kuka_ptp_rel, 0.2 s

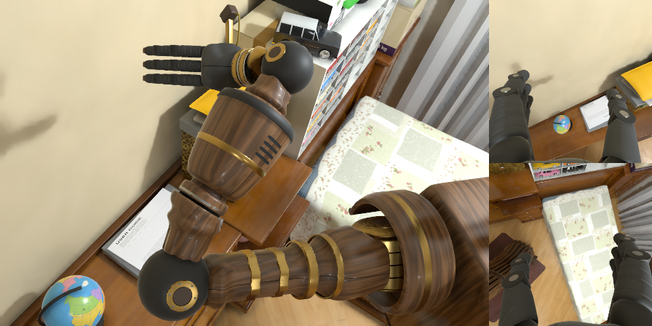R joints 28 101 136 -80 83 -79, 420 -368 620, 43 2 -90, 51 -83 23, 126, tips 0 -75 145, 23 74 147, 0 74 147, -23 74 147. L joints 46 99 130 -113 100 -57, 429 525 798, 67 55 -50, 36 -83 -43, 124, tips 0 70 147, 23 -71 148, 0 -71 148, -23 -71 148. Torso joints 888. Camera -179 606 1291, 59 -22 -78, -22 -97 11

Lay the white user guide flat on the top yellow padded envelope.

R: PTP_REL {A1 4.11, A2 -7.54, A3 0.44, A4 -2.56, A5 8.03, A6 1.28}
L: PTP_REL {A1 1.07, A2 -0.62, A3 0.39, A4 0.05, A5 1.05, A6 -0.24}
L: GRIP(0.0)
L: SET_thumb({thumb_x 0.0, thumb_y -66.7, thumb_z -12.4})
L: SET_index({index_x 0.0, index_y 47.6, index_z 4.3})
L: SET_middle({middle_x 0.0, middle_y 47.6, middle_z 4.3})
L: SET_ring({ring_x 0.0, ring_y 47.6, ring_z 4.3})
